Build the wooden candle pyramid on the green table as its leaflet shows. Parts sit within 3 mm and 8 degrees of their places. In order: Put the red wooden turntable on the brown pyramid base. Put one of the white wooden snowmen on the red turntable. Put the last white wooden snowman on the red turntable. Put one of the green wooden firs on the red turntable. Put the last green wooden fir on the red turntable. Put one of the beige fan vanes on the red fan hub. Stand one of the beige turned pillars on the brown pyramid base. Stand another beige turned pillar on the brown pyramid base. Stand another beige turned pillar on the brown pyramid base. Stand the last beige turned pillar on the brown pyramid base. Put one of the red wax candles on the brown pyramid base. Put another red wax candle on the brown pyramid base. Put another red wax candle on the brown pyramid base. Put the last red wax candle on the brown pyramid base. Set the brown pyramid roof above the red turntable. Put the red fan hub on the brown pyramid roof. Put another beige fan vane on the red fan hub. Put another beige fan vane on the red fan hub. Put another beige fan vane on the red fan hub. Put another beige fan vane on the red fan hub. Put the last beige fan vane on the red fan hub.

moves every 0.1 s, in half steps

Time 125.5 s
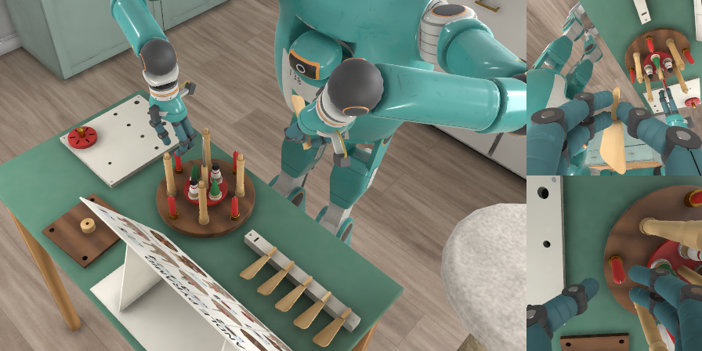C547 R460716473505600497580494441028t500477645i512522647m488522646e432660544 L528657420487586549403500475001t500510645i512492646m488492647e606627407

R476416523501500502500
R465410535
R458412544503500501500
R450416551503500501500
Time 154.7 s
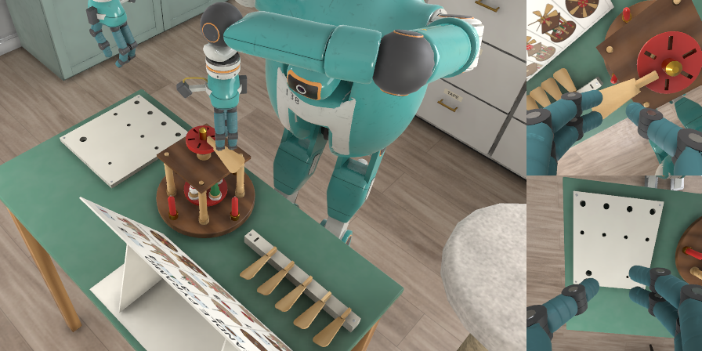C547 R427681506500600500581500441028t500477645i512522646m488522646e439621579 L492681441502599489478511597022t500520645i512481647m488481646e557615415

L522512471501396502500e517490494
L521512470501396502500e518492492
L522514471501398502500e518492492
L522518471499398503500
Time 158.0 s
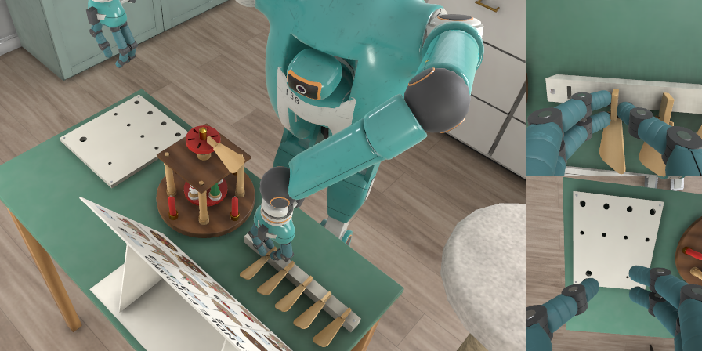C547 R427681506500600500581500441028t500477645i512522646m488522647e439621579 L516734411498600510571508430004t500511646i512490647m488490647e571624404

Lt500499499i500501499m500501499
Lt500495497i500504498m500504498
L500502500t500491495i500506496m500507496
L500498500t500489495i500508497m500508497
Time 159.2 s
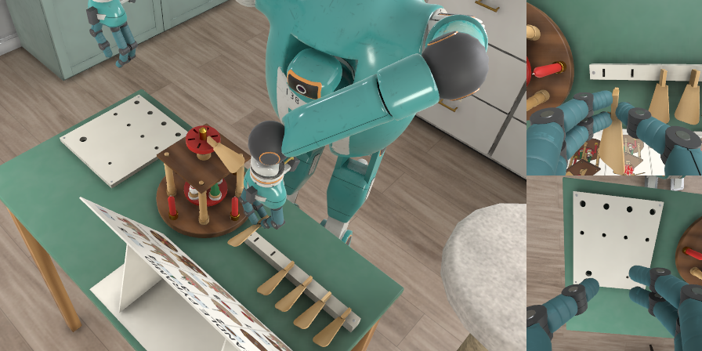C547 R427681506500600500581500441028t500477645i512522646m488522647e439621579 L508707415498600509566508425001t500509645i512491646m488491646e573610409

L439422533501518502500
L434428537499520503500
L432432544499520503500
L432434550499522504500
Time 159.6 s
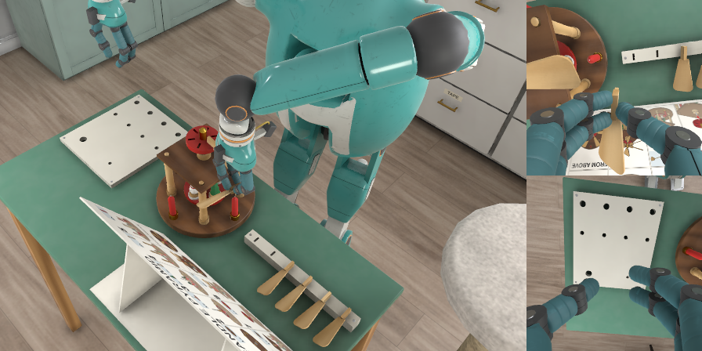C547 R427681506500600500581500441028t500477645i512522646m488522647e439621579 L495691423498600509554509416001t500509645i512491646m488491646e566606415

L435440558501524504500
L437448563501524504500
L440456571499524504500
L444466578499524504500
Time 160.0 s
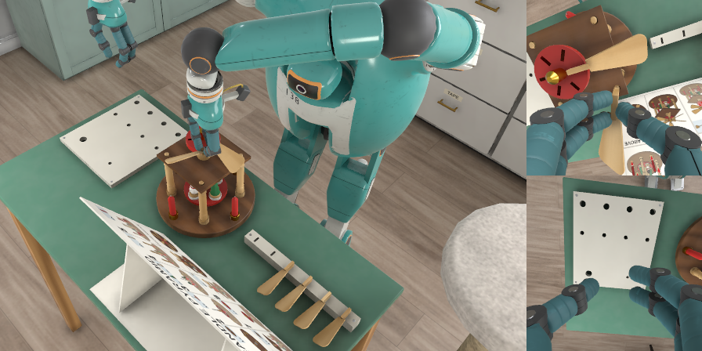C547 R427681506500600500581500441028t500477645i512522646m488522647e439621579 L481679437497599510538510408001t500509645i512491646m488491646e555605424

L447488581501524504500
L452508577501524504500
L470528548501516504500
L487538519
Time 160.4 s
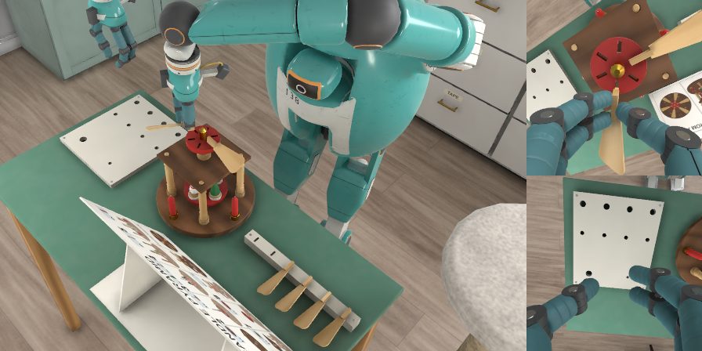C547 R427681506500600500581500441028t500477645i512522646m488522646e439621579 L471680452496599511522511403001t500509645i512491646m488491646e546608431

L499528503
hold
hold
hold
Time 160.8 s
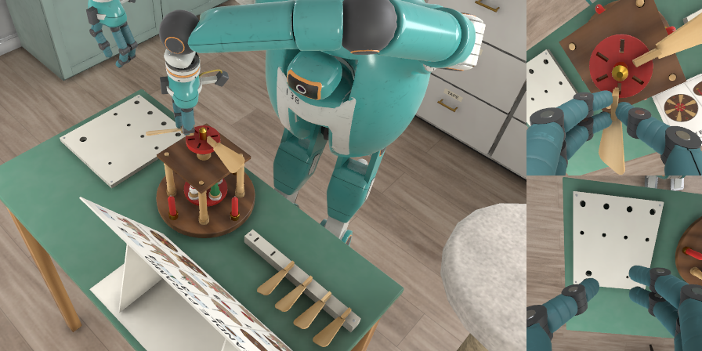C547 R427681506500600500581500441028t500477645i512522646m488522647e439621579 L471683452496599511522512403001t500509645i512491646m488491646e545609431

L503508497
L505512496
L503510497
L500508500501498502500
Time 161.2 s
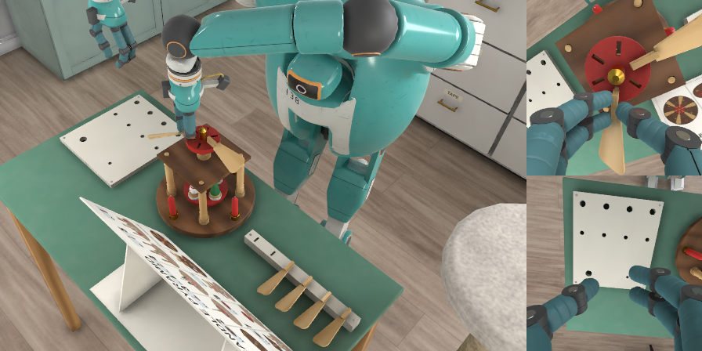C547 R427681506500600500581500441028t500477645i512522646m488522646e439621579 L472685452496599511522512403001t500509645i512491646m488491646e545610430

L500510500
L500510500
L500508500500496500500
L500504500501494497500
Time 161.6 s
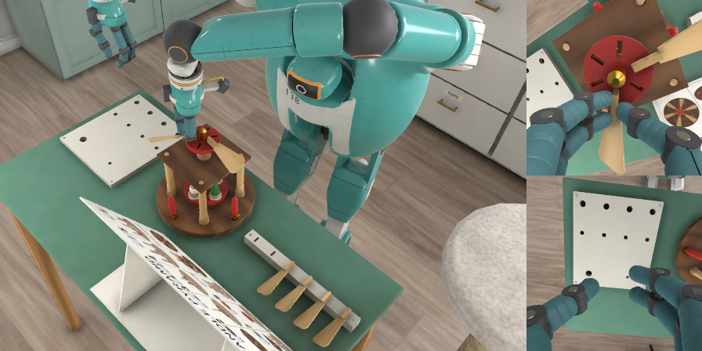C547 R427681506500600500581500441028t500477645i512522646m488522647e439621579 L472687452495599511525512404001t500509645i512491646m488491646e546610430

hold
L500500500500498500500
hold
hold
hold
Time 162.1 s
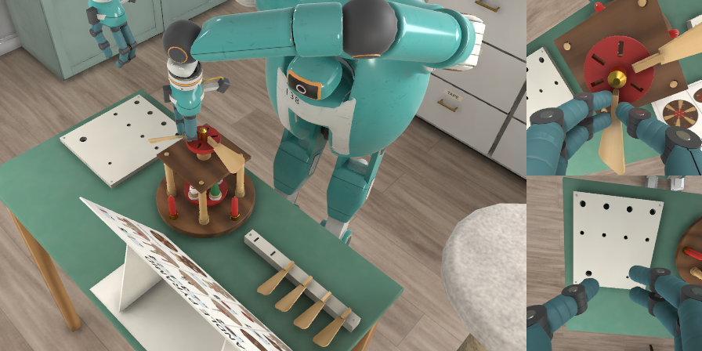C547 R427681506500600500581500441028t500477645i512522646m488522646e439621579 L472687452495599511526512404001t500509645i512491646m488491646e545610430

L500504500501502502500t500493497i500506498m500506498
L500510500503504501500t500498499i500502499m500502499
L500508500503504501500t500501500i500499500m500499500
Lt500502500i500498500m500498500
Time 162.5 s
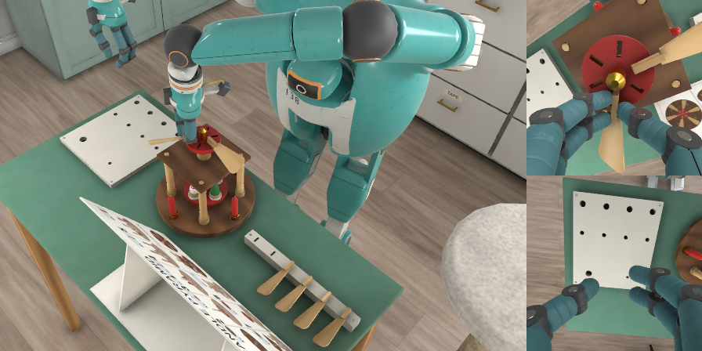C547 R427681506500600500581500441028t500477645i512522646m488522647e439621579 L472689452495599513524514404003t500510645i512491646m488490647e546611429

Lt500503500i500496500m500497500
Lt500503500m500497500
hold
Lt500502500i500498500m500498500
Lt500501500i500499500m500499500
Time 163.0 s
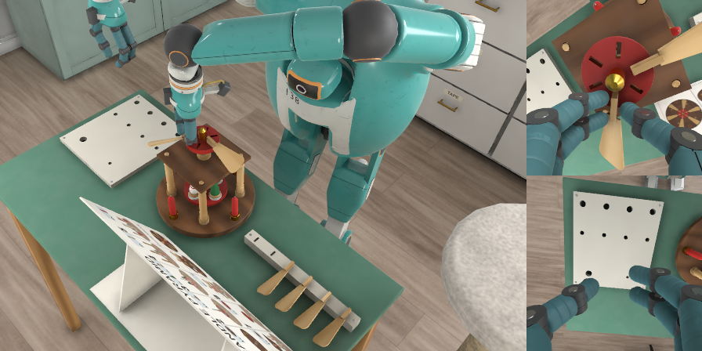C547 R427681506500600500581500441028t500477645i512522646m488522646e439621579 L472689452495599513524514404010t500514645i512487646m488487647e546611429

L501488497t500506500i500494500m500494500
L503470495
L509462478500496500500
L517468450499490498500
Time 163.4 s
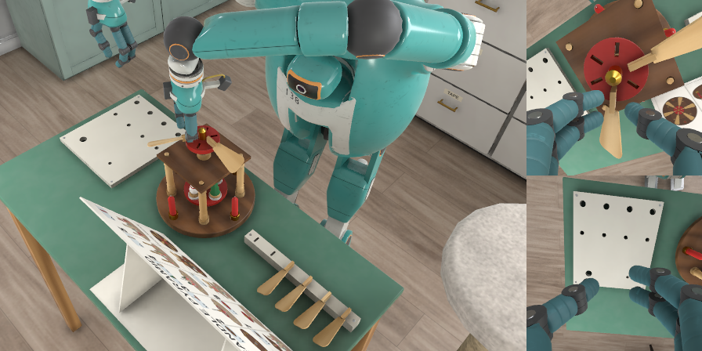C547 R427681506500600500581500441028t500477645i512522646m488522647e439621579 L472685451495599513524514404020t500519645i512482646m488482647e548609428

L527484423499484496500
L536502408499482496500
L544520405499480496500
L550532409499478496500e542506461
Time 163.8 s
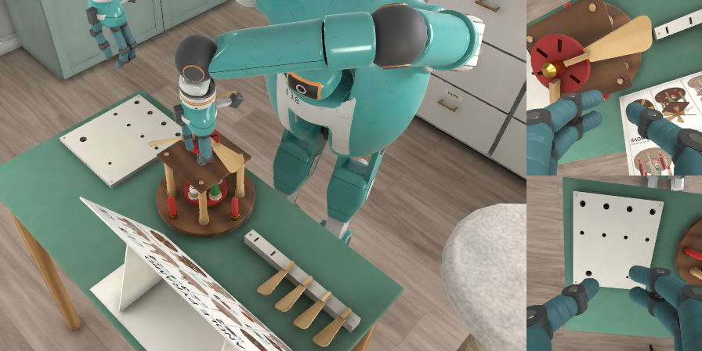C547 R427681506500600500581500441028t500477645i512522646m488522646e439621579 L480683431495599511537512408022t500520645i512481647m488481647e556609420

L555540418499478496500e543504464
L562548428501480496500
L567554437501480496500
L573558446499480496500
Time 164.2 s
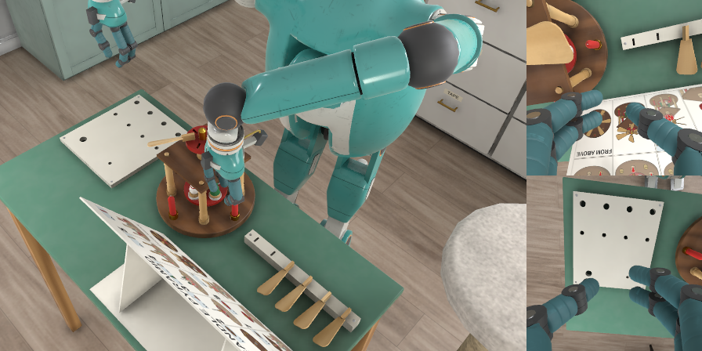C547 R427681506500600499581500441028t500477645i512522646m488522647e439621579 L493693415497599511552511415022t500520645i512481647m488481647e566611412

L576562455499482496500
L578564463501482496500
L576570470501484496500
L574574475499486498500
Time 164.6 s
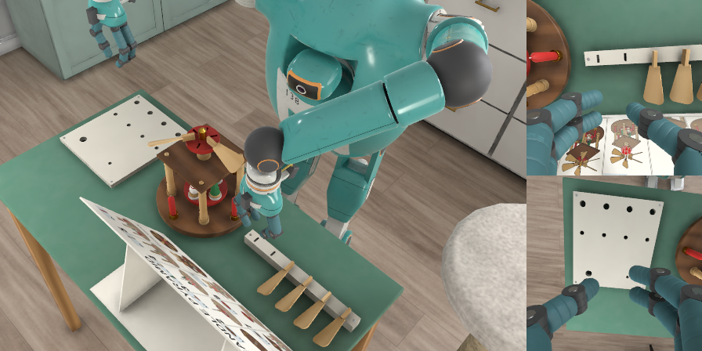C547 R427681506500600499581500441028t500477645i512522646m488522647e439621579 L510708407498599510563509423022t500520645i512481647m488481647e576614406

L567578480499486498500
L562582483499488498500
L547576488501490497500
L530560494
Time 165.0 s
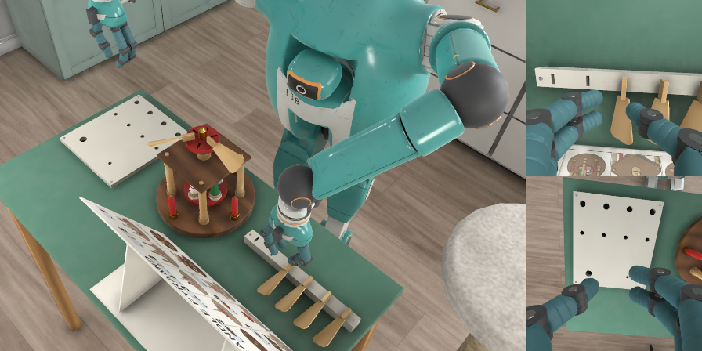C547 R427681506500600500581500441028t500477645i512522646m488522646e439621579 L523725403498599511570509429022t500520645i512481647m488481647e582620401

L513538496499498498500
hold
L500502500
hold
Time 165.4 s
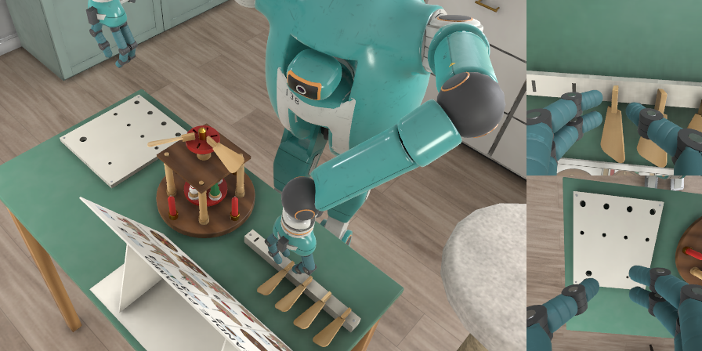C547 R427681506500600500581500441028t500477645i512522646m488522646e439621579 L525729403499599510571508430022t500520645i512481647m488481647e582622401

Lt500499500i500501500m500501500
L498504501t500495500i500505500m500505500
L498512501498500501500
L498516501t500495500i500505500m500505500
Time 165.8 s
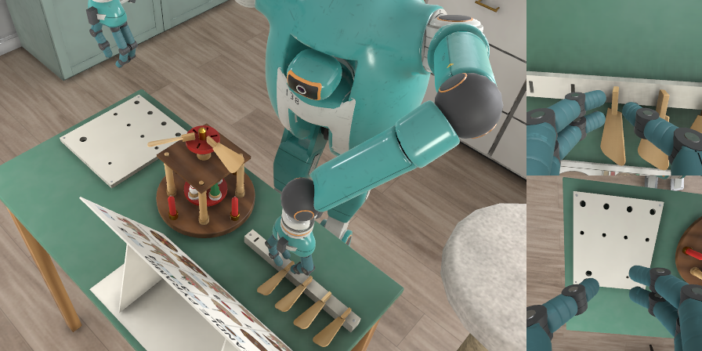C547 R427681506500600500581500441028t500477645i512522646m488522647e439621579 L524731403499600510571508430014t500516645i512485647m488485647e581623401

L500516500t500495500i500505500m500505500
L500514500t500495500i500505500m500505500
L500510500t500495500i500505500m500505500
Lt500495500i500505500m500506500
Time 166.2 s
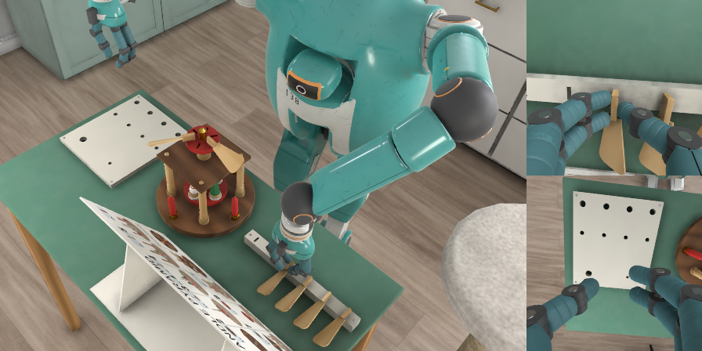C547 R427681506500600500581500441028t500477645i512522646m488522647e439621579 L524734403499600510571508430004t500511646i512489647m488490647e580624400

Lt500497500i500505500m500506500
Lt500498499i500502499m500502499
Lt500493496i500504497m500504497
Lt500489494i500507496m500507496
Lm500508496
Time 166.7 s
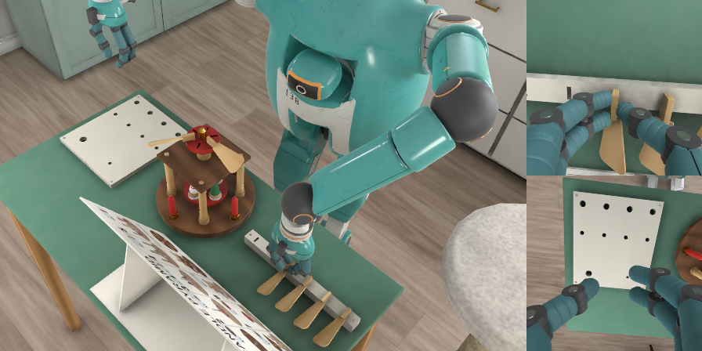C547 R427681506500600500581500441028t500477645i512522646m488522647e439621579 L524734403499600510571508430002t500509645i512490646m488491647e580624400

L500488500i500508497
L500468500
L493448504500504500500t500491496
L483434512500512500500
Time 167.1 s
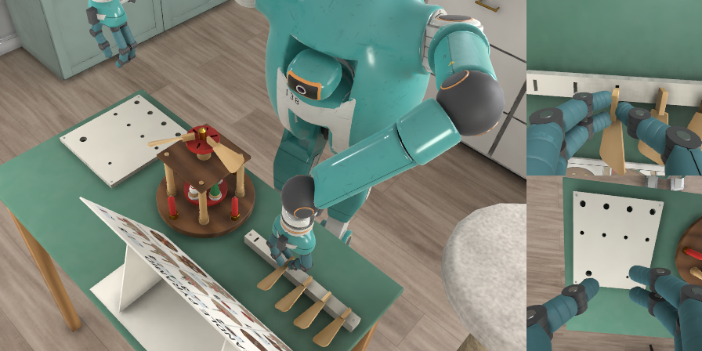C547 R427681506500600500581500441028t500477645i512522646m488522647e439621579 L524727403498600509570508429001t500509645i512491646m488491646e582621401

L470422523500522500500
L457414529499530503500
L447412537499536503500e479462524
L442418541501540502500e469466527
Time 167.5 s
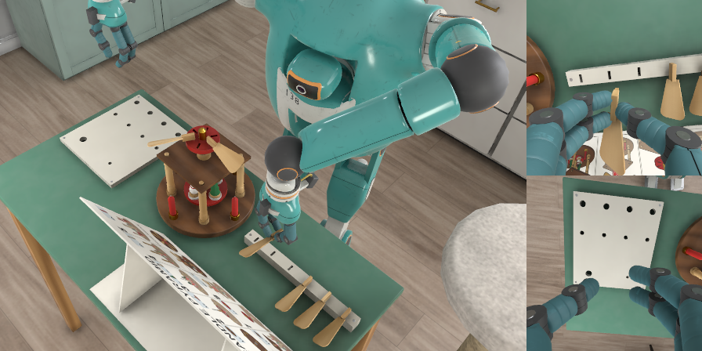C547 R427681506500600500581500441028t500477645i512522646m488522646e439621579 L517712408499600509556508418001t500509645i512491646m488491646e580612405

L439422544501544502500e464476525
L438426548499548503500
L438432553499550503500
L437432557501552504500
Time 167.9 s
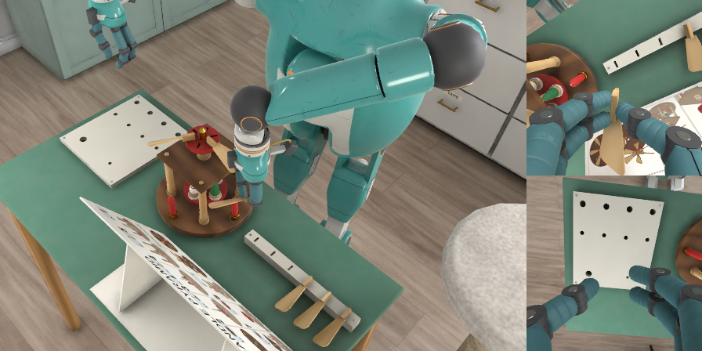C547 R427681506500600500581500441028t500477645i512522646m488522646e439621579 L502693419500600508521508402001t500509645i512491646m488491646e571608411

L437438563501554504500
L438444567501554504500
L440448573501556504500
L442452579503558503500
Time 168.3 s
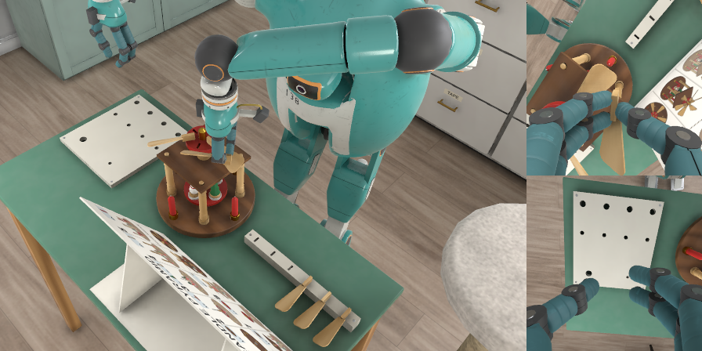C547 R427681506500600500581500441028t500477645i512522646m488522646e439621579 L489681434502600509479509403001t500509645i512491646m488491646e560607418

L444460584503560503500
L445470588503562503500
L450492584503558503500
L458520575503550503500
